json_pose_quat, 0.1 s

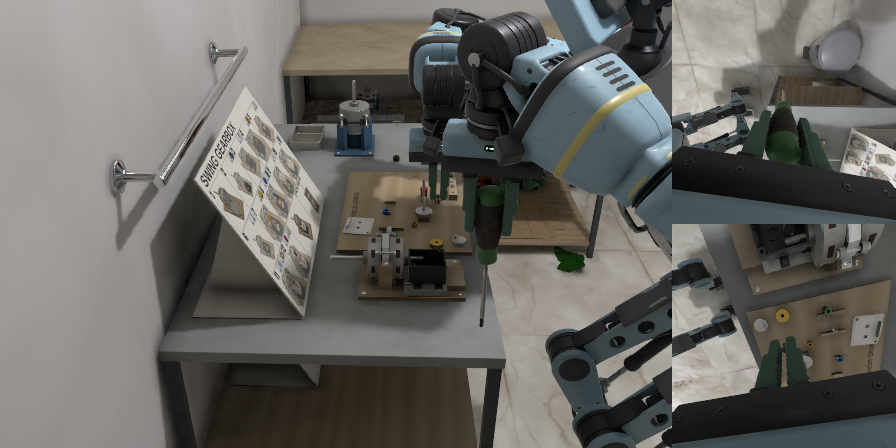R 443 -68 121, -1 -1 -100, 100 -7 0, 8. L 437 347 301, -1 1 -100, 96 -26 -1, 33. Base. Camera 596 1053 721, 3 -86 -51, -100 -2 -3
{"right": {"position": [0.443, -0.068, 0.121], "rotation": [0.000, 0.731, 0.683, -0.004], "gripper": 0.008}, "left": {"position": [0.437, 0.347, 0.301], "rotation": [0.006, -0.795, -0.607, 0.003], "gripper": 0.033}, "base": [0.000, 0.000, 0.000]}

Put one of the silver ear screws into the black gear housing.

{"right": {"position": [0.458, -0.019, 0.122], "rotation": [0.001, 0.731, 0.683, -0.001], "gripper": 0.000}, "left": {"gripper": 0.000}}
